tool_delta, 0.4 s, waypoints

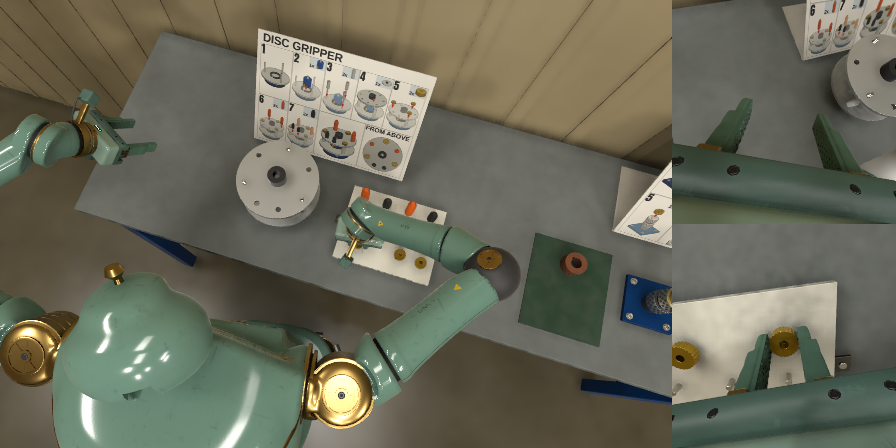R 68 1121 275, 1 100 -1, -98 1 21, 29. L -414 899 457, 47 76 45, 69 1 -73, 66. Base. Camera 2007, 1 96 28, 100 -1 0

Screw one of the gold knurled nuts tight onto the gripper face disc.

R473603381500500479491 L500500500 B500500500
